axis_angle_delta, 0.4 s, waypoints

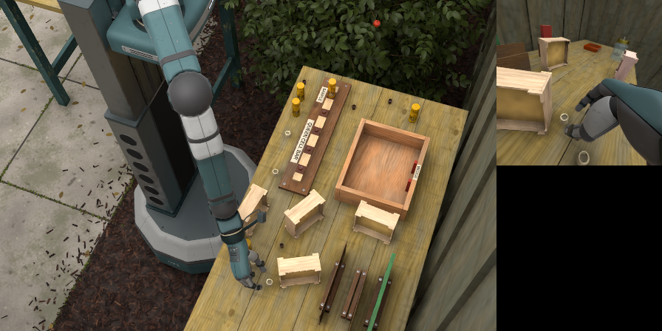R 497 -430 35, 49 8 -87, 15 -99 0, 20, tips 15 23 125, 16 71 126, 6 44 74. Camera 800 -906 1662, -25 42 -87, 92 39 -8

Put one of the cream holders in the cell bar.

position: 1.8 0.2 -1.4; rotation: 0.05 -0.05 1.00 1.1; gripper: 1.2; thumb: 0.1 0.7 0.0; index: 0.0 -0.7 0.0; middle: 0.0 0.0 0.0
